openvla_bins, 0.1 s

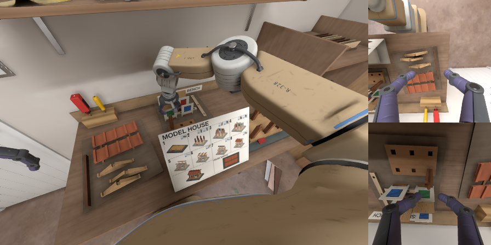R -79 -61 661, -9 44 90, -93 28 -23, 34, tips 0 -25 146, 0 25 147. L -380 110 269, 0 64 77, -93 28 -23, 60, tips 0 38 146, 0 -38 147. Base. Head -21 50. Camera 644, 0 -64 -77

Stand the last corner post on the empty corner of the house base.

128 128 129 128 128 128 67 128 128 128 128 128 128 128 128 128 128 128 128 122 128 128 128 128 128 128 128 128 128 128 128
